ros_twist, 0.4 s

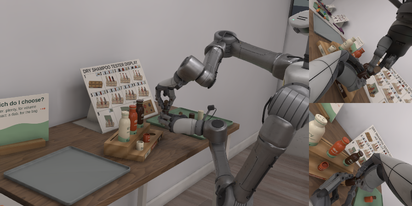R 603 -72 999, 4 -28 -96, 99 -13 8, 8, tips 16 38 134, 25 58 133, 4 66 136, -11 47 60. L 596 -70 958, 86 -51 -2, -51 -86 0, 20, tips 15 -31 133, 26 -67 136, 9 -69 135, -11 -47 60. Base. Camera -22 1462 1497, 39 -88 -28, -90 -42 7

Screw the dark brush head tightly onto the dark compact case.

right_twist: {linear: {x: 0.000, y: 0.000, z: 0.000}, angular: {x: 0.00, y: 0.00, z: 0.00}}
right_gripper: {position: 0.010}
right_thumb: {thumb_x: -0.007, thumb_y: -0.079, thumb_z: 0.032}
right_index: {index_x: 0.003, index_y: 0.019, index_z: 0.008}
right_middle: {middle_x: -0.002, middle_y: 0.052, middle_z: 0.025}
right_ring: {ring_x: 0.000, ring_y: 0.000, ring_z: 0.000}
left_twist: {linear: {x: 0.000, y: 0.000, z: 0.000}, angular: {x: 0.00, y: 0.00, z: 0.00}}
left_gripper: {position: 0.005}
left_thumb: {thumb_x: 0.002, thumb_y: -0.002, thumb_z: -0.002}
left_index: {index_x: 0.002, index_y: 0.000, index_z: 0.000}
left_middle: {middle_x: 0.002, middle_y: 0.000, middle_z: -0.002}
left_ring: {ring_x: 0.000, ring_y: 0.000, ring_z: 0.000}
cmd_vel: {linear: {x: 0.000, y: 0.000}, angular: {z: 0.000}}
